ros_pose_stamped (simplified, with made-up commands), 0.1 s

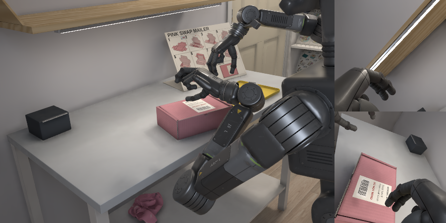R 509 -163 184, -8 5 -100, 53 85 0, 50, tips 15 14 124, 24 79 125, 6 80 126, -10 40 66, -21 39 60. L 468 101 198, 83 23 -50, -50 -7 -86, 50, tips 15 -14 124, 24 -80 125, 6 -79 125, -10 -40 66, -21 -39 60. Base. Camera -207 835 549, 66 -64 -39, -71 -70 -5
right_pose: {position: {x: 0.5086, y: -0.1631, z: 0.1840}, orientation: {x: -0.278, y: -0.959, z: -0.014, w: 0.047}}
right_gripper: {position: 0.0502}
right_thumb: {thumb_x: 0.0148, thumb_y: 0.0144, thumb_z: 0.1242}
right_index: {index_x: 0.0237, index_y: 0.0793, index_z: 0.1252}
right_middle: {middle_x: 0.0060, middle_y: 0.0799, middle_z: 0.1256}
right_ring: {ring_x: -0.0100, ring_y: 0.0401, ring_z: 0.0663}
right_little: {little_x: -0.0214, little_y: 0.0389, little_z: 0.0599}
left_pose: {position: {x: 0.4682, y: 0.1013, z: 0.1976}, orientation: {x: -0.672, y: 0.548, z: -0.287, w: 0.407}}
left_gripper: {position: 0.0502}
left_thumb: {thumb_x: 0.0150, thumb_y: -0.0142, thumb_z: 0.1245}
left_index: {index_x: 0.0242, index_y: -0.0795, index_z: 0.1252}
left_middle: {middle_x: 0.0061, middle_y: -0.0792, middle_z: 0.1250}
left_ring: {ring_x: -0.0100, ring_y: -0.0402, ring_z: 0.0662}
left_little: {little_x: -0.0210, little_y: -0.0389, little_z: 0.0598}
base: {forward: 0.0000, left: 0.0000, turn_left: 0.000}

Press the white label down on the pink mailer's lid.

right_pose: {position: {x: 0.4911, y: -0.1830, z: 0.2029}, orientation: {x: -0.299, y: -0.953, z: -0.011, w: 0.040}}
right_gripper: {position: 0.0504}
right_thumb: {thumb_x: 0.0149, thumb_y: 0.0146, thumb_z: 0.1247}
right_index: {index_x: 0.0236, index_y: 0.0794, index_z: 0.1252}
right_middle: {middle_x: 0.0060, middle_y: 0.0800, middle_z: 0.1252}
right_ring: {ring_x: -0.0100, ring_y: 0.0401, ring_z: 0.0667}
right_little: {little_x: -0.0210, little_y: 0.0397, little_z: 0.0595}
left_pose: {position: {x: 0.4678, y: 0.1010, z: 0.1980}, orientation: {x: -0.672, y: 0.548, z: -0.288, w: 0.407}}
left_thumb: {thumb_x: 0.0151, thumb_y: -0.0140, thumb_z: 0.1245}
left_index: {index_x: 0.0242, index_y: -0.0797, index_z: 0.1252}
left_middle: {middle_x: 0.0061, middle_y: -0.0798, middle_z: 0.1250}
left_ring: {ring_x: -0.0100, ring_y: -0.0402, ring_z: 0.0663}
left_little: {little_x: -0.0206, little_y: -0.0388, little_z: 0.0597}
base: {forward: 0.0001, left: 0.0000, turn_left: 0.000}
